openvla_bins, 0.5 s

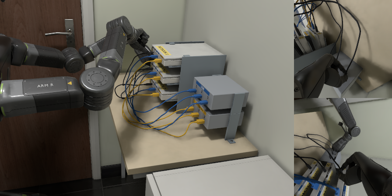R 3 -197 1141, 70 50 51, -22 -52 82, 0, tips 15 37 124, 17 57 125, 6 44 68, -10 40 60, -21 41 54. L 36 -188 1425, 66 29 69, -25 -78 57, 0, tips 15 -35 124, 17 -55 126, 7 -44 68, -10 -41 60, -21 -40 54. Base. Camera 576, 4 -89 -46

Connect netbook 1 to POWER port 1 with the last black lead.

128 128 128 128 128 128 0 128 128 128 128 128 128 128 129 125 127 129 126 128 128 126 128 128 128 128 128 128 0 128 128 128 128 128 128 128 127 125 128 128 126 127 127 126 128 128 128
